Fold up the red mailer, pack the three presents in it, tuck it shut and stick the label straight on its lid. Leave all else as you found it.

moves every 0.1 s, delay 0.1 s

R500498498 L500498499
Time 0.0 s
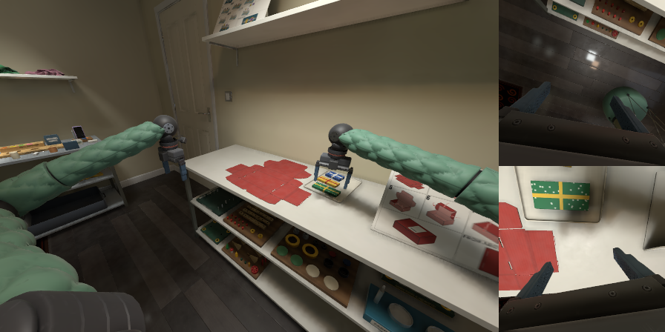C525 R588596407500600500584500445110e644557295 L417589412500600500584500445110e333571325 E533524

R500497499 L500497499
R500494499e494498505 L501494498e502493504
R500490499e495494505 L501490498e502489504
R500486498e495490505 L500485499e502485504
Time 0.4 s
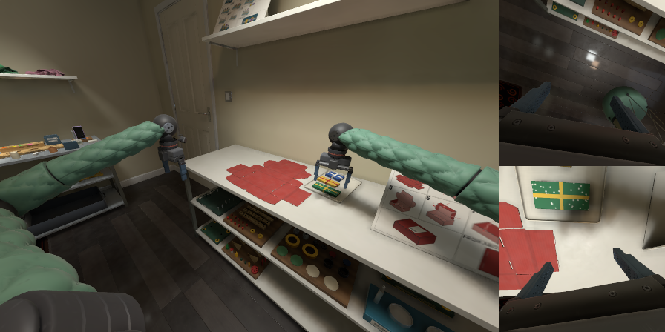C525 R587595407500600500584500445110e643557295 L418588412500600500584500445110e333571325 E533524

R500483498e495487505 L500482499e502481503
R501480498e495484505 L500480498e502478503
R501476499e495480505 L500476498e502474504
R500473499e494478505 L500472499e502473504
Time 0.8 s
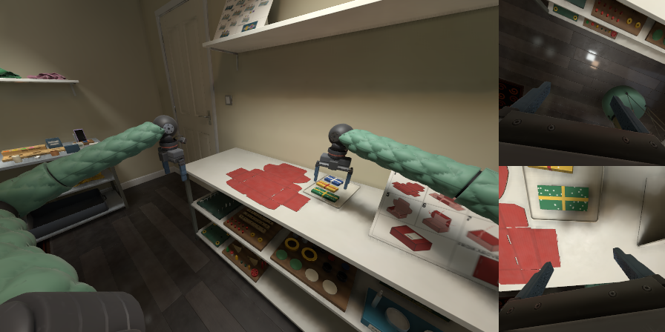C525 R588596407500600500584500445110e644559294 L417589412500600500584500445110e333573325 E533524

R500469499e494476506 L501469499e503473506
R500471498e494477505 L501471499e503474505
R500474498e494479505 L500474498e502474504
R500478499e494482505 L500477498e502475504
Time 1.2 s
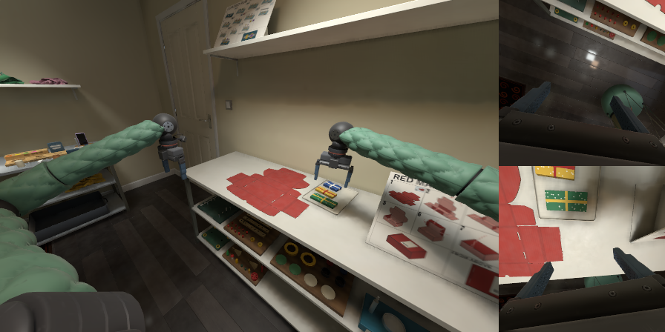C525 R588594407500600500584500445110e644558294 L417587412500600500584500445110e333572326 E533524

R500480499e494484505 L500480499e502478504
R500481499e494485505 L500480499e502480504
R500482498e494485505 L501481499e502480504
R500483498e495487505 L501482498e502481504
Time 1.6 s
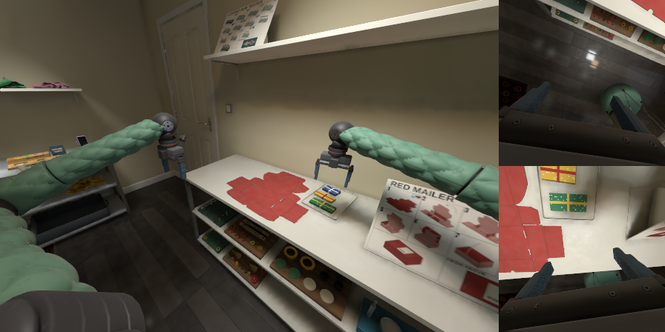C525 R587594407500600500584500445110e643557294 L417586412500600500584500445110e333571326 E533524

R501480498e494485505 L500480498e502479503
R500476499e494481505 L500476498e502476504
R500476499e494480505 L500476498e502476504
R500478498e494481505 L500477498e502476504
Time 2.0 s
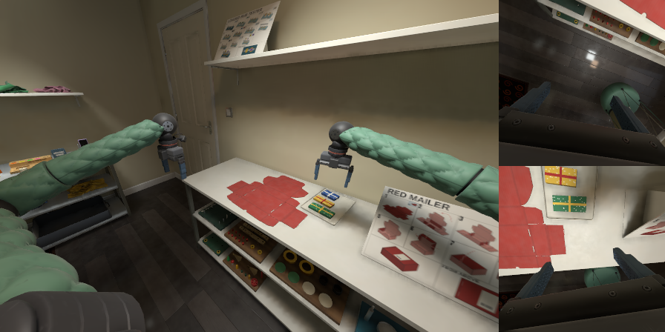C525 R587594407500600500584500445110e644557294 L417587411500600500584500445110e333572325 E533524

R501478498e494481505 L501477499e502475504
R501477498e494481506 L501477499e502476505
R500479499e494484506 L500479499e502478505
R500482499e494486506 L500482498e502480504
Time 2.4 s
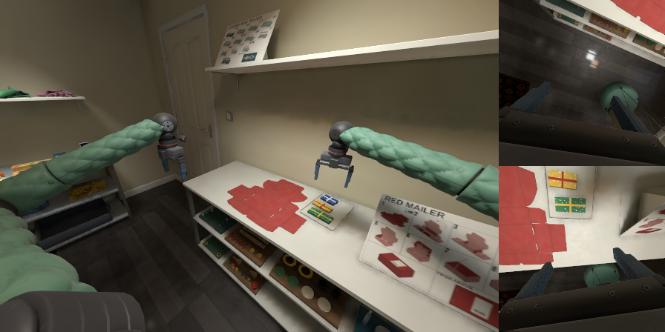C525 R588594407500600500584500445110e644557294 L417586411500600500584500445110e333571325 E533524

R500481498e494484506 L500480498e502478504
R500477498e494481505 L501476499e502475504
R500475498e494480506 L501476498e502474505
R500477498e493481506 L500477498e502476504
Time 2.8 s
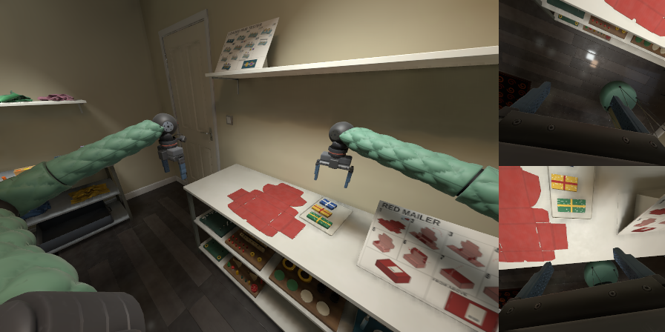C525 R587594407500600500584500445110e644558294 L417587411500600500584500445110e333572325 E533524

R500478498e493482506 L500478498e503478505
R500477499e493482506 L500477499e503476505
R500477499e493481506 L501477499e502474504
R501477498e494480506 L501477498e502474504
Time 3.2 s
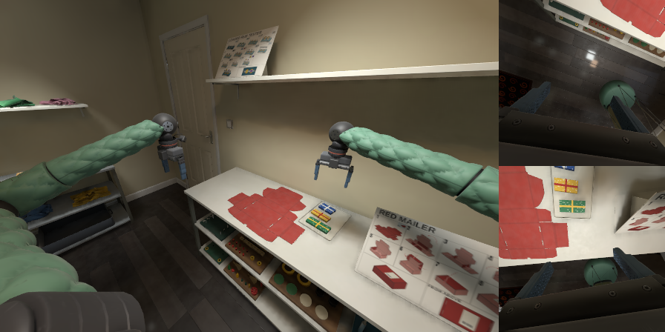C525 R587594407500600500584500445110e644558294 L417587411500600500584500445110e333572325 E533524

R501476498e494479506 L500475498e502474505
R500478498e493482506 L500477498e502475504
R500478498e493482506 L501478498e502475504
R500481498e494482506 L501480498e502475504
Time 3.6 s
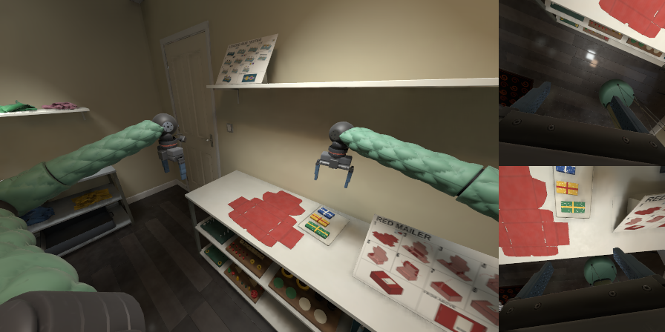C525 R587594407500600500584500445110e644558294 L417587411500600500584500445110e333572325 E533524

R500485498e494485506 L500484498e502479504
R500488498e493490506 L500488498e502484504
R501491498 L500492498e503490506
Le503494506
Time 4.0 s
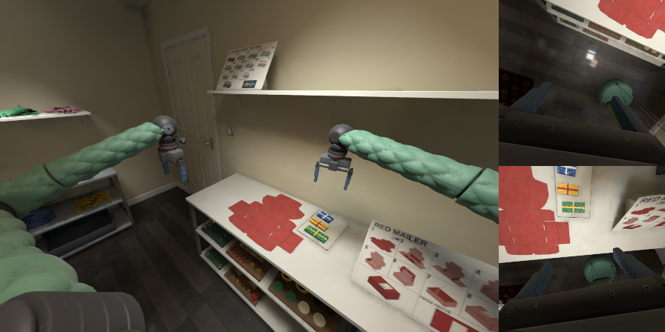C525 R587596407500600500584500445110e644558294 L417589411500600500584500445110e333571324 E533524

R500497499 L501496499
hold
hold
hold
hold
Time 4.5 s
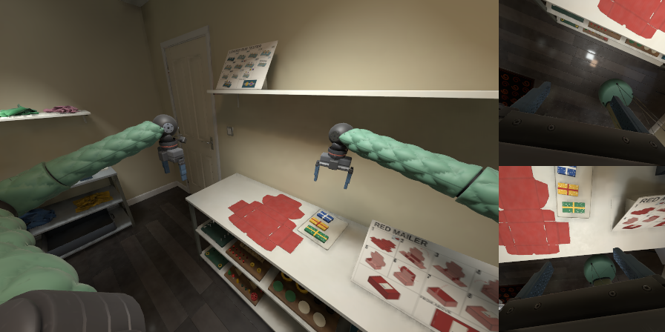C525 R587595407500600500584500445110e644557293 L417588411500600500584500445110e333570324 E533524

B501502500
B502506499
B503510498
B504515498
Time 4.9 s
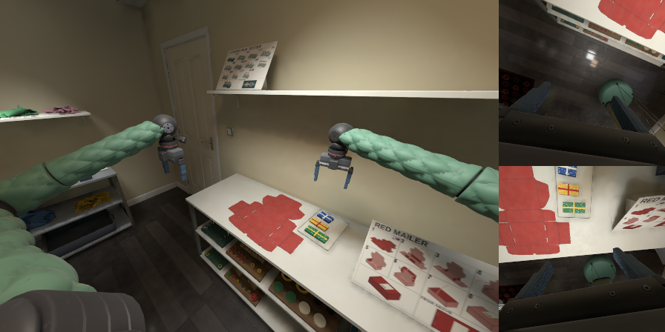C525 R587595407500600500584500445110e643557294 L417588412500600500584500445110e333570325 E533524

B505519497
B506522496
B508526496
B509529496
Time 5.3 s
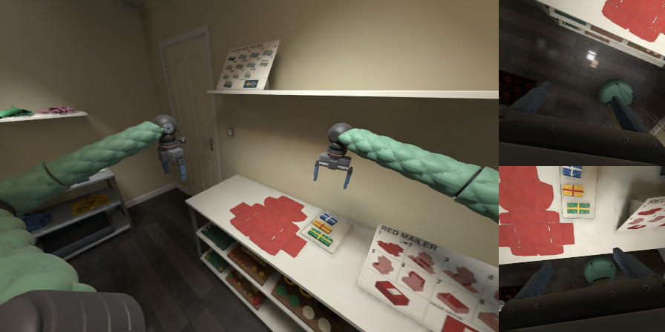C525 R587595407500600500584500445110e644557293 L417588412500600500584500445110e333570323 E533524

B510533495
B511536494
B511538494
B512540494
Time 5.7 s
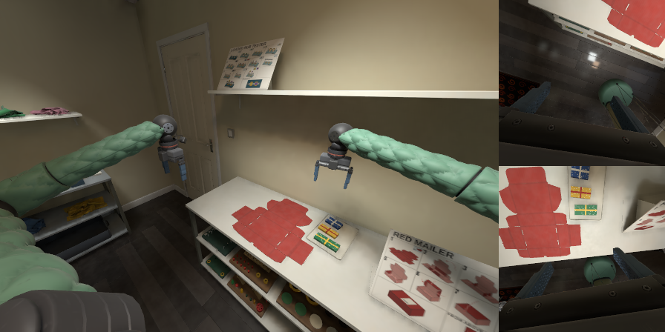C525 R587595407500600500584500445110e644557293 L417588412500600500584500445110e334570323 E533524

B513543494
B513544493
B514546492
B514546493
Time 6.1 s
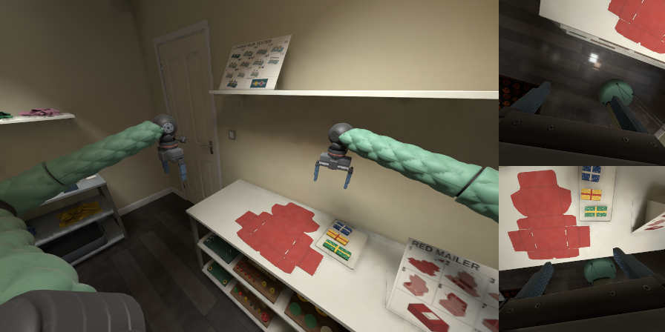C525 R587595407500600500584500445110e645557293 L417588411500600500584500445110e334570322 E533524

B514548493
B514547493
B514548492
B514547493
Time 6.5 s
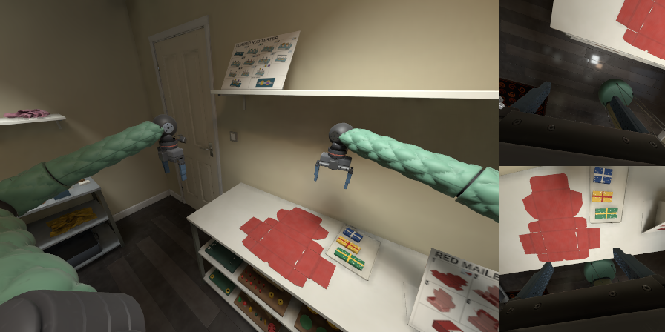C525 R587595407500600500584500445110e645557292 L417588411500600500584500445110e334570322 E533524

B514547493
B514544493
B513543493
B512542494
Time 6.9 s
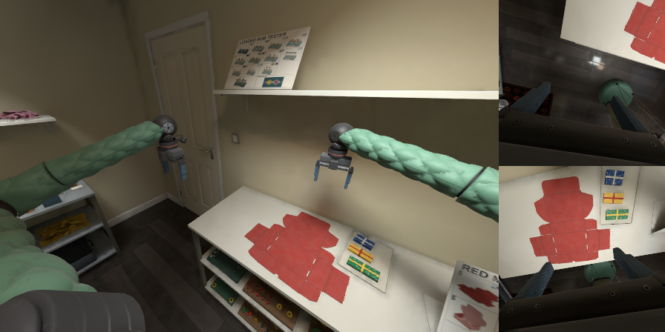C525 R588595407500600500584500445110e646557292 L418588411500600500584500445110e335570322 E533524

B512539494
B511536494
B510534495
B509531495
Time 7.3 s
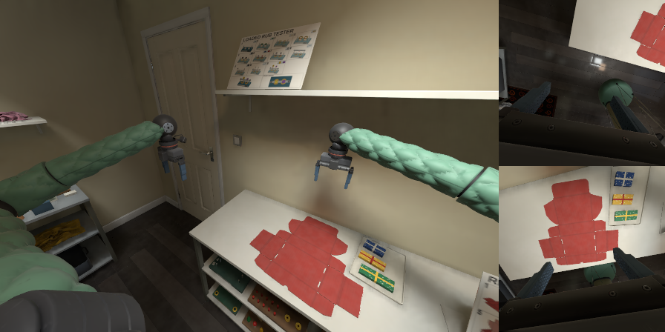C525 R588595407500600500584500445110e645557292 L418588411500600500584500445110e334570322 E533524

B508527496
B507524496
B506520497
B505517497
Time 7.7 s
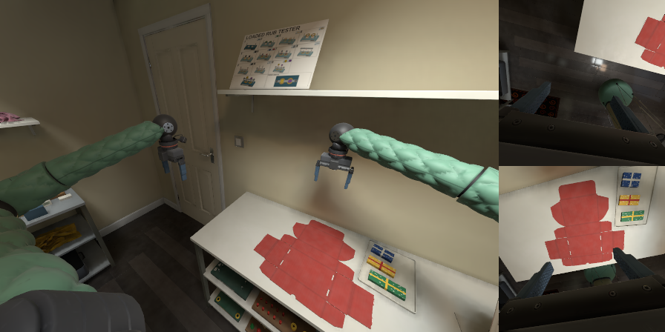C525 R588595406500600500584500445110e645557292 L418588411500600500584500445110e334570323 E533524

B504512498
B502507499
B501504499
hold
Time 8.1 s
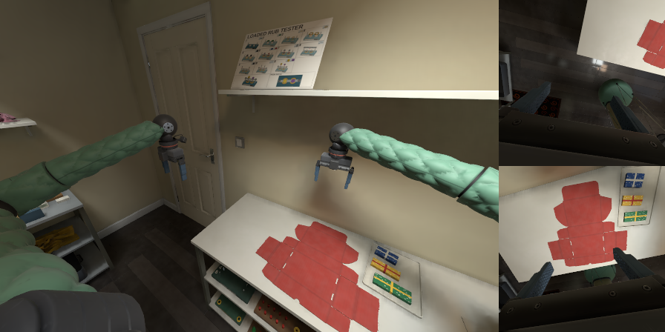C525 R588595406500600500584500445110e645557292 L418588411500600500584500445110e333570324 E533524

hold
hold
hold
hold
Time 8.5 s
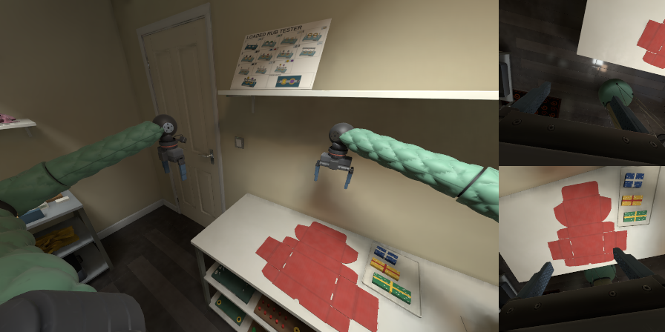C525 R587595407500600500584500445110e644557294 L417588411500600500584500445110e333570325 E533524

E491512
E473538
R501498497 E450570
E434594
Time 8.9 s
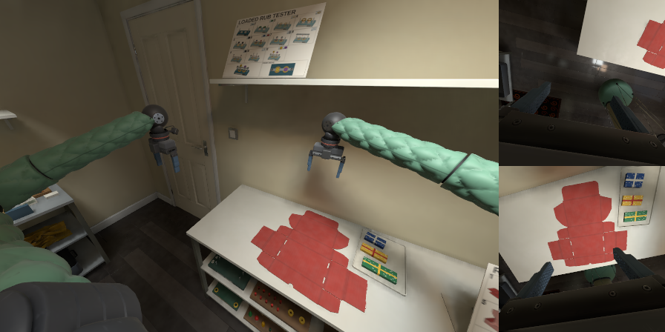C530 R576593412500600500587500450110e640555302 L406586406500600500587500450110e327568314 E530529

E431598
E443582
E465551
hold
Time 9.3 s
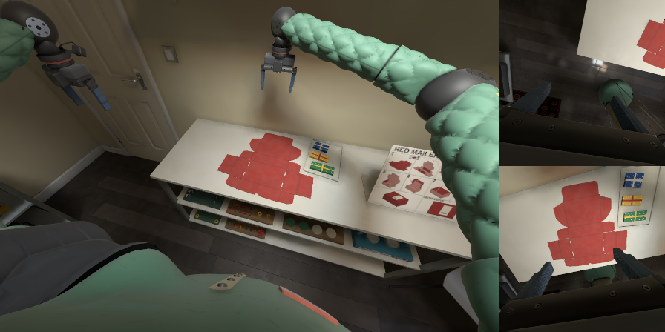C552 R524585429500600500597500475110e614546341 L362577379500600500597500475110e310560269 E514551

hold
hold
hold
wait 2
R500509484493489513496 L506521495506497486496
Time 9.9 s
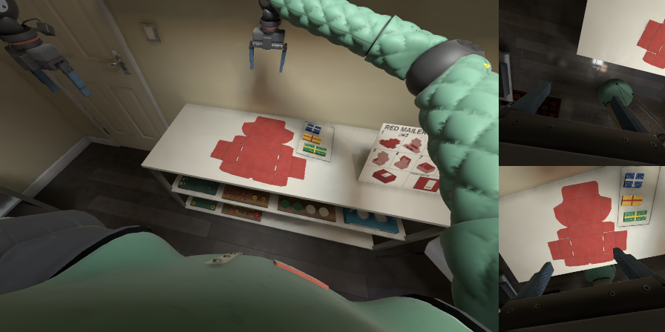C555 R517584431500600500598500479110e610545345 L357576374500600500598500479110e309559263 E512554

R500518469487479526492 L512543492511495472493
R506521464487475533500 L519548492513493466500
R509516467491475534488 L527541499513493466496e503529459
R516518472498476534500 L535539506512492465500
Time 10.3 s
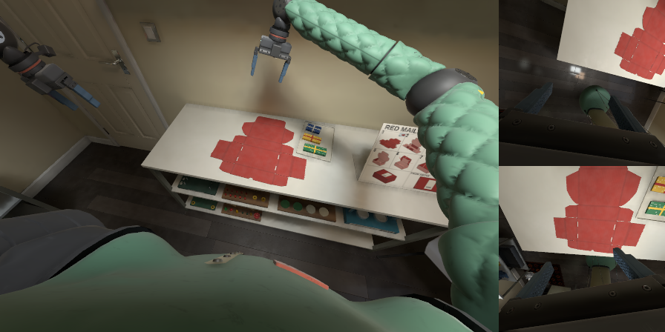C555 R518589421473595483596528501110e620561341 L361591373531594513594471483103e309570248 E512554

R519519477505479532490e525556474 L540535512511492465497
R521522483512483527500 L545529518511492466500
R521525487519486523496 L549525522510492467496
R521530492527489516500 L551520526508493470500e506525518
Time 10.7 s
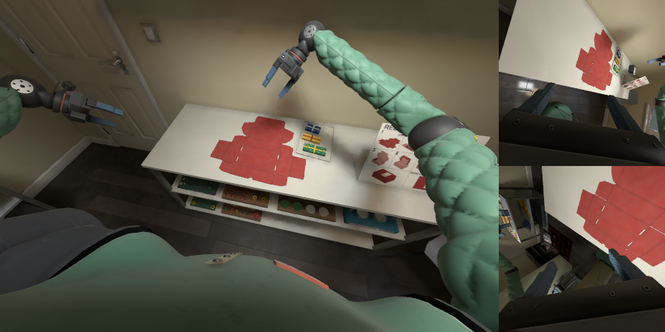C555 R524598412440576474569565532094e633585329 L378606378570564532571431484096e311583237 E512554

R521534496533492510496 L551515528506494473497e504516530
R517530500532494503500 L544511525504496480500e501503536
R513524503528496498500 L535508522502498486500e501502535
R510520505526498495497 L531507520501498489496e504508534
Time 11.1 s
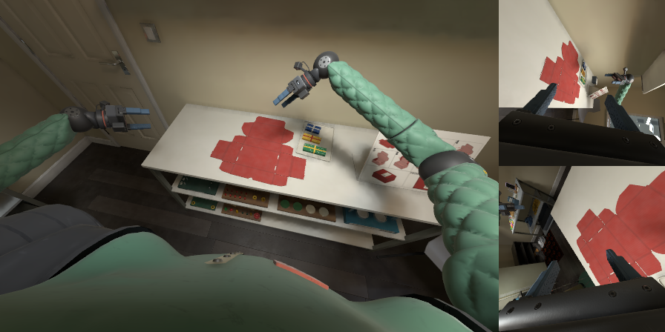C555 R533612410431572498552552567086e645600313 L398614390585531542542411482089e312590246 E512554

R509518505523499494500 L529506518501499491500e504505535
R508515505521499493500 L528506517500500493500e503501536
R508512506519499493500 L526506517500500494500e505504535
R507512506518499493496 L526506517499500495496e509513533
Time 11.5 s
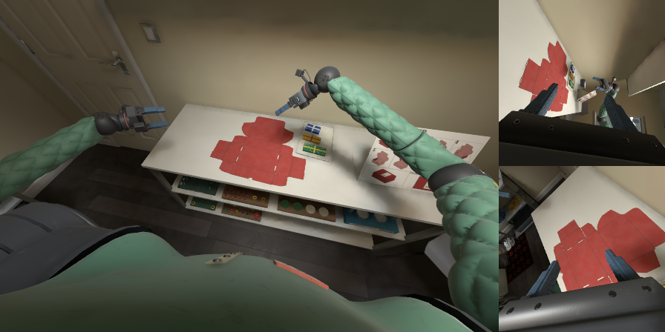C555 R536621413437574522553521582083e650604305 L411618399588519543529406482085e314592259 E512554

R508512507516501492500 L525507516499501497500
R508511507513502492500 L524508515498502500500e512518530
R508510508511503492500 L524509515498502501500e516525529
R507511509511504492496 L525510516498502501497e520533528
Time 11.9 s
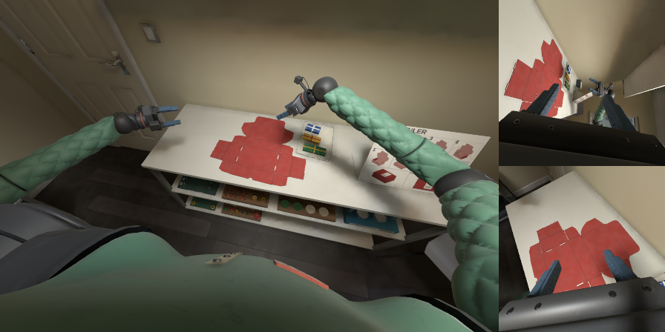C555 R539626417446574539554495584079e653605302 L421622406590515542524405483081e317597270 E512554

R511516513506509493500 L526515517496503504500e524535531
R516525517500515494500 L528519520495505507500e528536535
R519529520496519494496 L528522522494505509496e532535539
R521534518489524497500 L529529523493506513500e537536543
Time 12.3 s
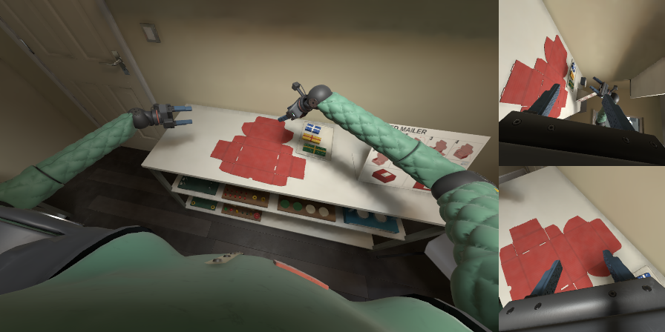C555 R544634423460576552564482575075e651607302 L432629415591522536529405487078e326611282 E512554

R523535515483529500496 L529533522491508518497e543535546
R524538510479533501500 L530538522490509523500e550533553
R522537504477534502496 L529540521489509528496e554527556
R520537497476536502500 L531540519490510532500e564527560
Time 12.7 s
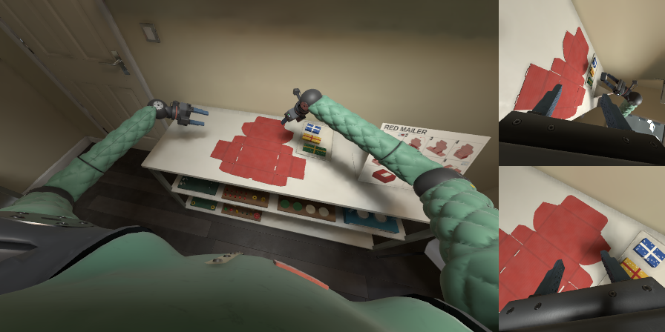C555 R553651430482588545589495546067e643611307 L445644425585548521550414494071e343625299 E512554

R518534493475537501496 L535537517491511536497e574527561
R515531488475537500500 L540534513494513539500e571512563
R511527484475536499500 L542529509498515540496e562492563
R507516487483524498500 L531524507503515541500
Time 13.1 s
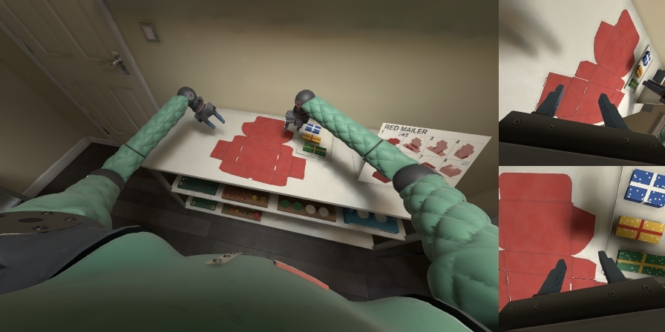C555 R560666427497599515600504493059e632616313 L460661432552585500585448492064e369633323 E512554

R502504493493510499500 L517522506506515540500
L505513503505510527500
hold
L499499499
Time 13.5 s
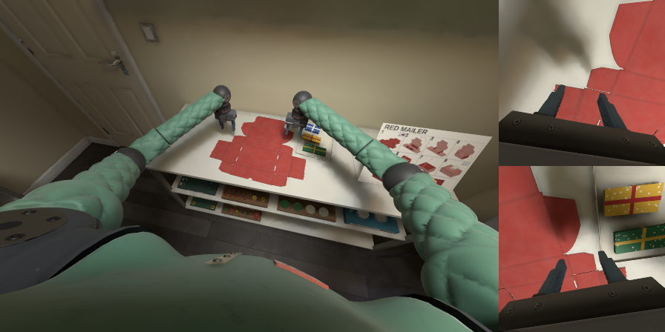C555 R561671424500600500596500471059e626617314 L468671435501600500596499472060e383626340 E512554

L499499499500500500500
hold
hold
hold
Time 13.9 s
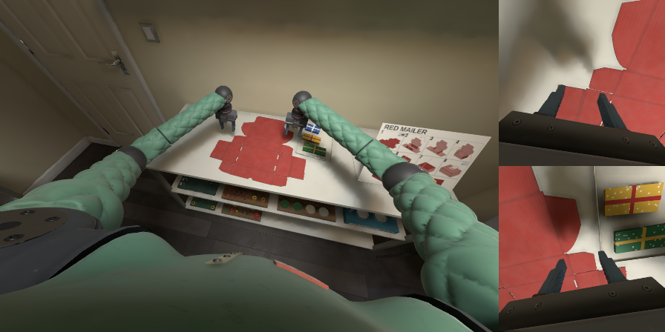C555 R561671424500600500596500471059e627617315 L468671436500600500596500471060e384626341 E512554

R502498499 L502497498
hold
hold
hold
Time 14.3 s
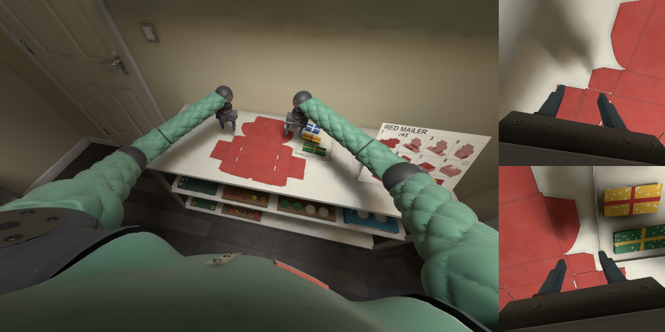C555 R562671424500600500596500471059e627617315 L468671435500600500596500471060e384626341 E512554

Le504496506
Le499487510
Le495479513
Le495476514
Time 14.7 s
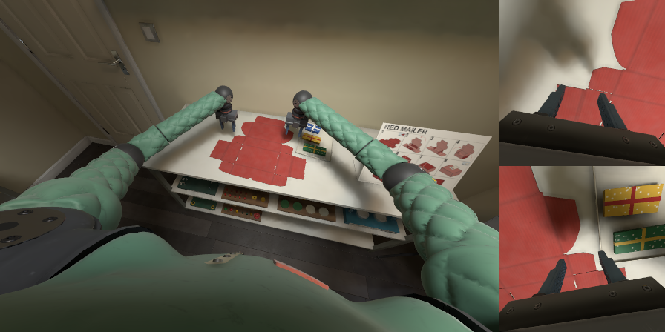C555 R562671424500600500596500471059e627617315 L468671435500600500596500471060e382623342 E512554

Le496475514
Le497475514
Le498477513
hold
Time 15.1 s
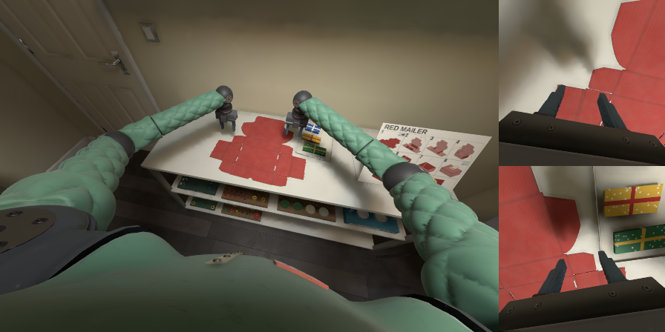C555 R562671424500600500596500471059e627617315 L468671435500600500596500471060e377612347 E512554

hold
hold
R500515497500500500468 L501516497500500500467e509506502
R499533496500500500460 L501533496500500500460
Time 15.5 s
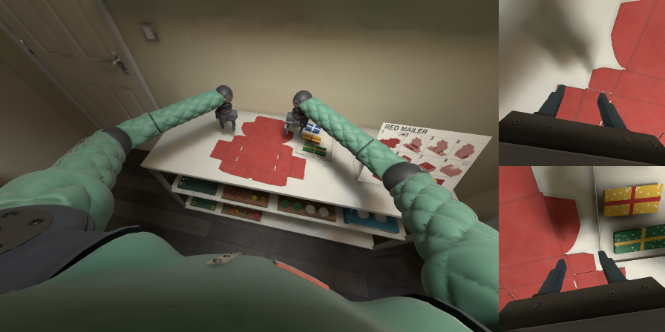C555 R562671424500600500596500471059e627617315 L468671435500600500596500471060e376608348 E512554

R499541496500500500460 L501540496500500500460
R500535498501500500460 L501535497500500500460
R500525498501500500463 L501526496500500500478
R500516498e490503504 L502515496
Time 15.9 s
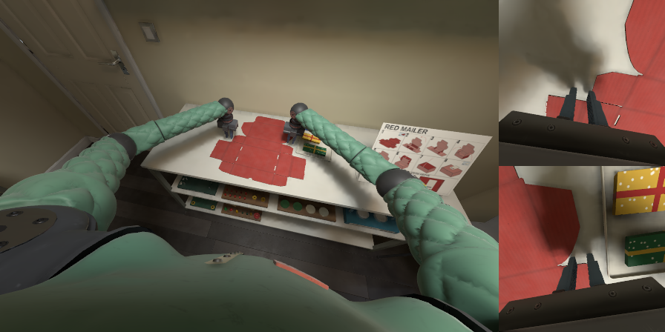C555 R561688423500600500596500471019e624623312 L469688434500600499596500471012e378613346 E512554

R500506498 L501506497
hold
R500501499
hold
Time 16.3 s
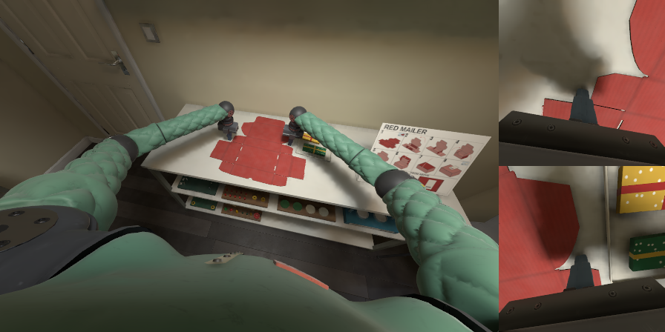C555 R561690423500600500596500471000e623624313 L469690434500600500596500471000e379615346 E512554

hold
hold
R495500488500499500500 L502501489500500500500
R490499476500497500500 L502500479
R487499468500496500500 L498500470500499500500
